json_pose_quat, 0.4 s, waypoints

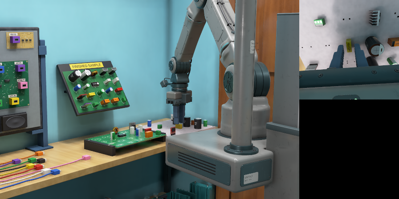R 549 -124 33, -1 0 -100, 25 -97 0, 22. Base. Camera -937 1014 407, 82 -55 -15, -56 -83 0
{"arm": {"position": [0.549, -0.124, 0.033], "rotation": [0.002, -0.992, -0.125, 0.003], "gripper": 0.022}, "base": [0.000, 0.000, 0.000]}

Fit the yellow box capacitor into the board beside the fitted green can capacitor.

{"arm": {"position": [0.549, -0.123, 0.022]}}
